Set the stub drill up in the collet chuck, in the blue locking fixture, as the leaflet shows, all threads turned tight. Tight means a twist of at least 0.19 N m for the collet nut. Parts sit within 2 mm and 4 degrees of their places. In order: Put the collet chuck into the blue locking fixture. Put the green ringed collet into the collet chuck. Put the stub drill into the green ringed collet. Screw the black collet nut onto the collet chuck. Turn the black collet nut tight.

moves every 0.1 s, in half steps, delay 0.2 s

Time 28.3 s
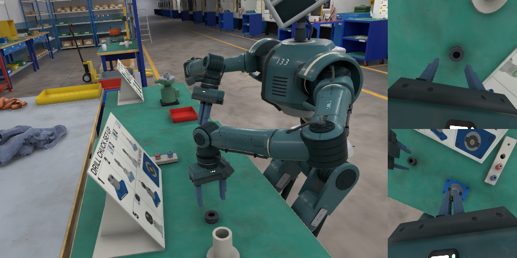C523 R495599498475593474429500570006e491567583 L497636435500600500406500465063e557571390

hold
hold
R500514500
R500530500
R500534500
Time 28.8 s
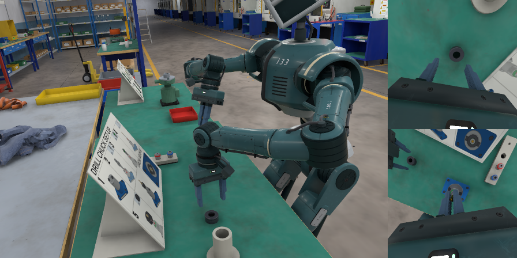C523 R495599498475594475429500570006e491568583 L497636435500600500406500465063e557571390

R500530500
R500524500
R500518500
hold
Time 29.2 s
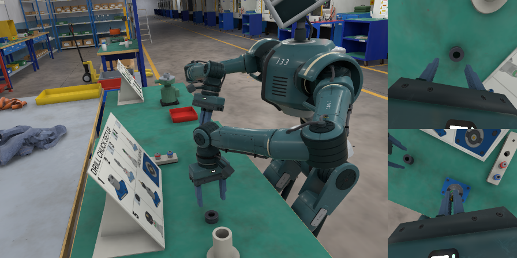C523 R495606498475593475429500570006e491571584 L497636435500600500406500465063e557571390

hold
hold
L498518490
L496536478
